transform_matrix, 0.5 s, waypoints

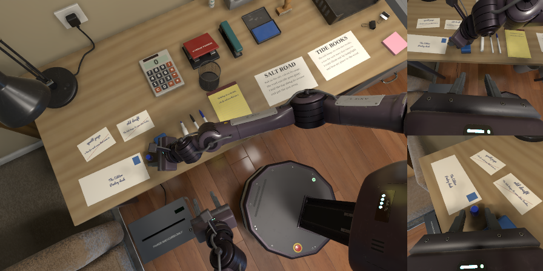R 703 3 35, 64 23 -73, 34 -94 0, 45. L 480 80 159, 43 -48 -77, -74 -67 0, 45. Camera 495 47 930, 6 -19 -98, -95 -31 0
right matrix: 0.686 0.339 0.643 0.703 0.249 -0.941 0.231 0.003 0.684 0.002 -0.730 0.035; gripper: 0.045
left matrix: 0.515 -0.743 0.428 0.480 -0.568 -0.669 -0.479 0.080 0.642 0.003 -0.767 0.159; gripper: 0.045

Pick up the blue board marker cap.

right matrix: 0.685 0.339 0.645 0.715 0.249 -0.941 0.231 0.008 0.685 0.002 -0.729 0.021
left matrix: 0.515 -0.743 0.428 0.479 -0.569 -0.669 -0.478 0.080 0.641 0.002 -0.767 0.160
